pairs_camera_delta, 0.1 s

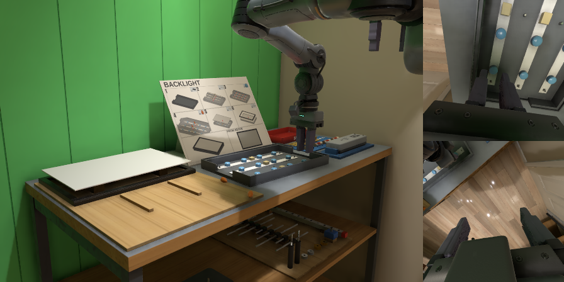R 490 -259 1008, 0 97 22, 95 -7 31, 94. L 301 22 1180, 0 97 22, -62 -17 76, 24. Base. Camera 342, 0 -97 -22

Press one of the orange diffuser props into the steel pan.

R: position x=+0 y=+0 z=+0 | L: position x=+0 y=-24 z=-6 rotation rx=-0.2 ry=+0.0 rz=+0.0 | base forward=+0 left=+0 turn_left=+0.0
